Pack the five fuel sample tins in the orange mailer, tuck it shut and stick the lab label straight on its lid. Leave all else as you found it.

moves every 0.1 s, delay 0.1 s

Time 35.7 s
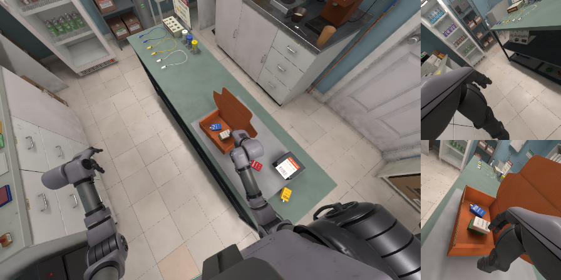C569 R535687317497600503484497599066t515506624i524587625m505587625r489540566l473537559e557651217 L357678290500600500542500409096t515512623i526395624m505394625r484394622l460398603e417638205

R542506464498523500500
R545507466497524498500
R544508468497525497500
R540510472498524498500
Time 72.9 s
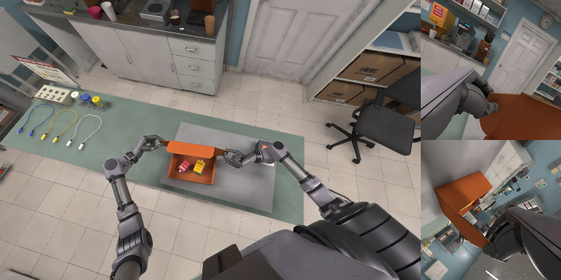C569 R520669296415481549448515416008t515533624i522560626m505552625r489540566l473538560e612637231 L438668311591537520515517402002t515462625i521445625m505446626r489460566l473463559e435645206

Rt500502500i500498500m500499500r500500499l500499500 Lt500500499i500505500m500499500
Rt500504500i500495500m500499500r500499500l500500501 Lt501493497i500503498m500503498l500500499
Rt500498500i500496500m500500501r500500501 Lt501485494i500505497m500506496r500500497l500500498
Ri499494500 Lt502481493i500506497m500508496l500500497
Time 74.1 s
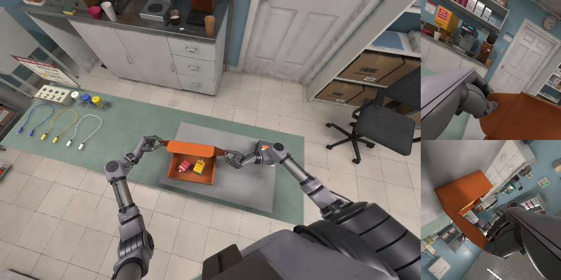C569 R520669296417481553444515418000t515538624i521554625m505551625r489540561l473538556e612636229 L438668310589537525520517403000t515460624i521446625m505447625r488459558l473462553e436646204

R497500493501515501500 L502501492500481499500m500508496r500499499l500499498
R496500492501518502500i499492497r500501497l500501498 L503501491500479499500
R495501491502521502500 L504501489501479498500
R493501489502522502500 L505501487502479497500r500499499l500499499
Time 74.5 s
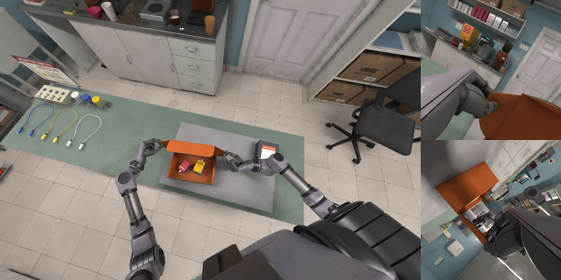C569 R519669294433479571426515434000t515537624i521554625m505551625r488541558l473538553e612636220 L438668308579536549547516413000t515460624i521446625m505446625r488458557l473461551e446650192

R491501488503521502500r500501499l500501498 L506502486502483497500
R489501488504520503500 L507501486502487497500
R485501489504516503500 L509501486502492497500
R483501490505511503500t502517494i500494498m500492496r500501499l500501499 L512501486502496497500
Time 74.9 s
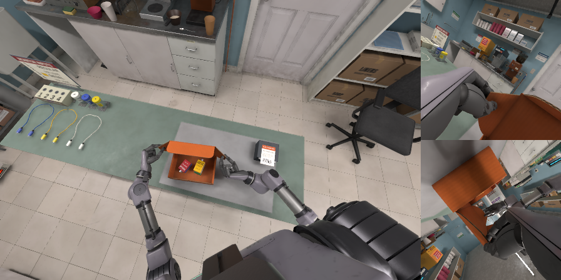C569 R516670290457473586410514460000t515537624i521553625m505550625r488542557l472539551e603637202 L439668303567532567566516426000t515459624i521446625m505446625r488457556l472460551e460652182

R482501493506505502500 L515502487503499497500
R481501495506501502500t502513495i500496498m500495497 L517502489503501497500t502489496i499507497m500506497
R481501498505499502500t501504499i500499500m500498499 L518502491503501497500t500496499i500503499m500501500
R482501499504499502500t500499500i500501500m500499499r500499501l500499501 L516502493502501497500t499500500i500501500m500498501
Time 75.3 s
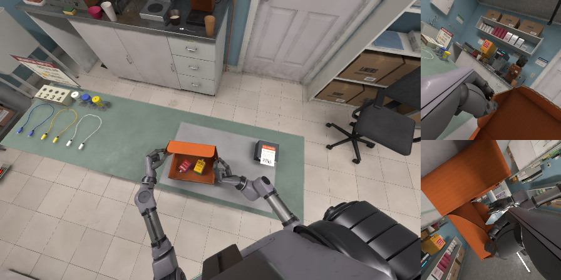C569 R508670286465464587406514468000t514538624i521553624m505551626r488543556l472540551e590639194 L445668297567526569568517428000t516460624i521445625m505448624r488457556l472460551e466651175

R485501499t501498501m500499499 L514502494i500499500m500498501
R487500500t501498500 L511502495t499499499m500498500
R490500500i500501500m500499498 L509503496t499500499
R493500500t501497500i500503500m500500498 L507502497t499502499i500499499m500497500
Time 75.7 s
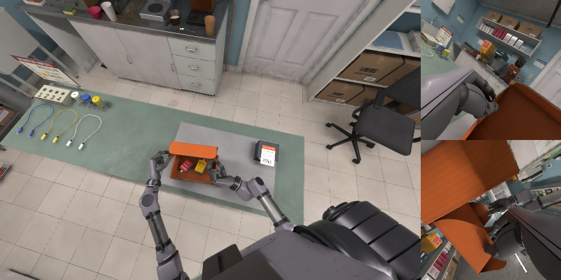C569 R503670286466462586406514468004t513535624i521554625m505554627r488542557l472539552e581641192 L449669295567524570568516429004t516462624i521441626m505445625r488457556l472460551e471651173

R496500500t501493500i501508499m500508498r500499503l500499502 Lt499506499i500495499m500493500r500501503l500501502
Rt502489500i501512500m500514499r500499505l500499504 Lt499511499i501491499m500489500r500502506l501502505
Rt502487500i501512501m500516499r500499506l500499505 Lt500512500i501489498m500488500r500503507l501502505
Rt502485500i501511501m500512500r500499506l500499505 Lt500512501i501488499m500489501r500501506l500501505
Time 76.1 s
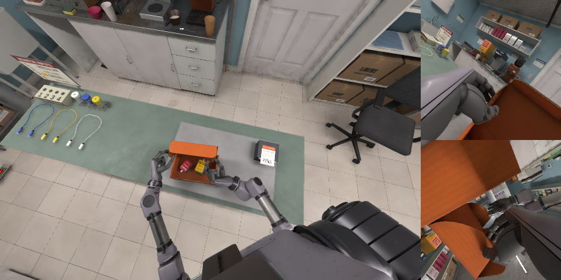C569 R501670286465462586406514468024t514525624i522564625m505565625r489541560l473538555e579642192 L450669294568524569568516428022t515471623i522432625m505435625r489459560l473462554e472650172

Rt502484499i501510500m500509500 Lt500510501i501488499m500490501r500500504l500500504
Rt502488499l500500502 Li501492499m500493500
Ri500504500r500500501
Rt501499500l500500501 Li500503501m500498500r500500501l500500501
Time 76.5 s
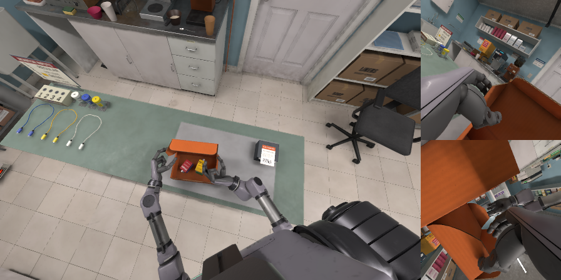C569 R501670286465462585406514468054t515507623i523576625m505576625r489540565l473538559e579642192 L451669294568524569568516428046t515482624i524418624m505423625r489460565l473462559e472650172

Rt501503500 Li499506502
Rt501505500
Rt501505501 Li499506501m500501500
Rt501506501 Lm500502500
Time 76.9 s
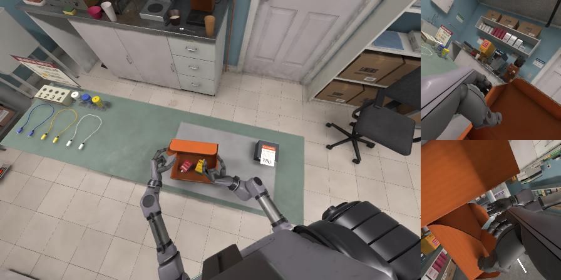C569 R501670286465462585406514468053t516509623i523576625m505576625r489540566l473537560e579642192 L450669294568524569568516428046t515483624i523421626m505422625r489460566l473462559e472650172

Rt500506501 L501501500i500505500
Rt500506500 Li500504499
Rt500506500
hold
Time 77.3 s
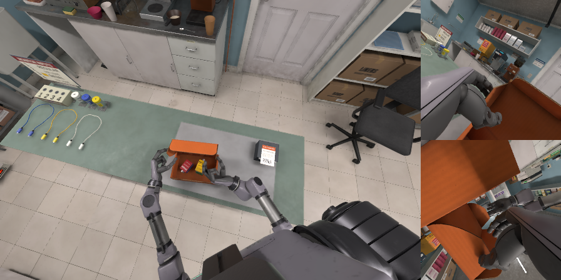C569 R501670286465462585406514468048t515513624i523576625m505576625r489540566l473537560e579642192 L451669294568524569568516428044t515483624i523424626m505424625r489460566l473462559e472650172

Rt500505500
hold
hold
Rt500503500
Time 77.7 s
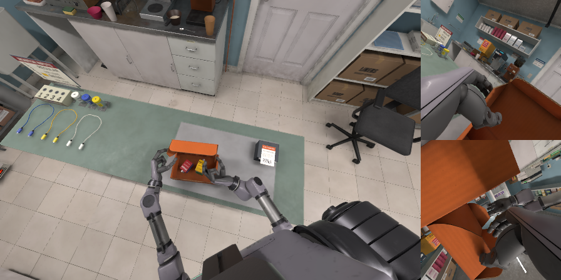C569 R501670286465462585406514468046t515516624i523576625m505576625r489540566l473537560e579642192 L451669294568524569568516428044t515483624i523425625m505424625r489460566l473462559e472650172

R501499500 L500500501
R505499500t500502500 L497500501i500501500
R511498500499499500500 L492499501499500500500
R519497500498498500500 L486497502498499500500
R527497499498498500500t500497500i500503500m500503500 L481496502498498500500i500501500
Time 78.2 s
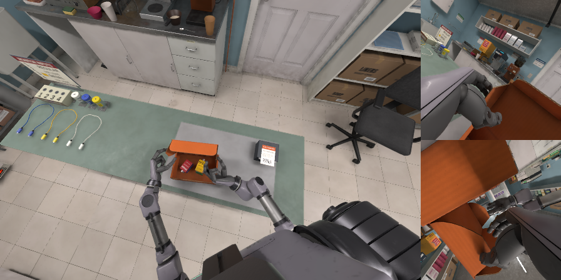C569 R503670286464462585407513467044t515517624i523576625m505576625r489540566l473537560e583641193 L449669294568524569568516428044t515483624i523424625m505424625r489460566l473462559e470651172

R534496499498498500500t500494500i500504500m500504500 L476495503497498501500
R536496499500498499500 L474495503496499501500i500499500
R533498499506498497500t500498500 L478495505496502502500
R529501499513498494500 L482497507496506503500
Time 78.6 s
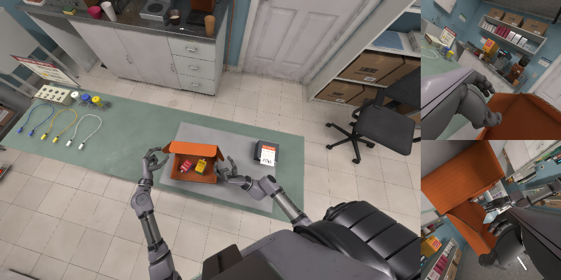C569 R517668285461465585408513463052t515513624i523580625m505580625r489540566l473537560e600636197 L439667296566528569569513429043t515483624i523425625m505424625r489460566l473462559e463651173

R524503500520498490500 L487498509497511503500
R519503502525498487500 L491499510497513504500
R515503503528498486500 L493499510496514505500
R512503504529498486500 L495500510496515505500
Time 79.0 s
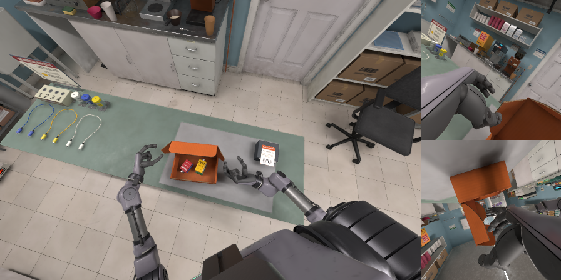C569 R528668285450447569414540468053t515513624i524580625m505580625r489540566l473537560e613632208 L433667299575536556555512418044t515483624i523424625m505424625r489460566l473462559e447651181

R510502506529498486500 L495499510497516505500
R508501508529498487500 L496499511497515505500
R507501509530498486500 L497499512497515505500
R505500511529499486500 L498499512497515505500
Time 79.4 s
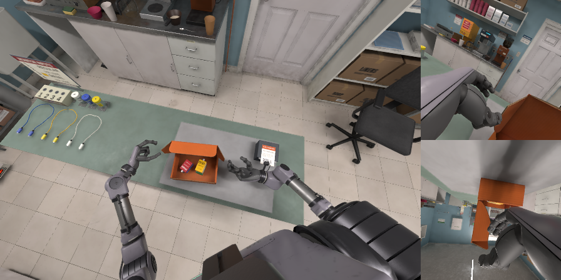C569 R531669286437436544425564486053t515513624i524580625m505580625r489540566l473537560e616631214 L432667303582543538537511408044t515483624i523424625m505424625r489460566l473462559e439649189

R503500512529499486500 L499498512497515505500
R501500513528499486500 L500498513497515505500
R500499514528499486500 L501498513497515506500
R498498515529499486500 L502498513498515506500
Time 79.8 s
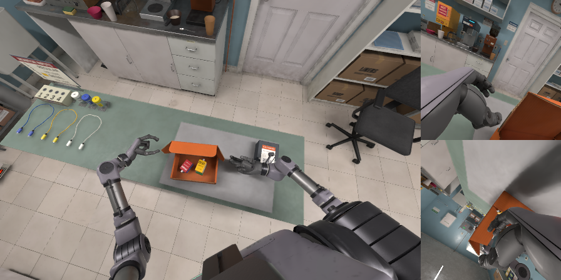C569 R532669290423438514440579517053t515513624i524580625m505580625r489540566l473537560e619630221 L432667307585550517514509401044t515483624i523424625m505424625r489460566l473462559e433645204

R496498515529499486500 L503498514498515505500
R495498515528499487500 L503498513497515505500
R493498515528500487500 L505498512497515506500
R491497515529500486500 L508499511497515506500
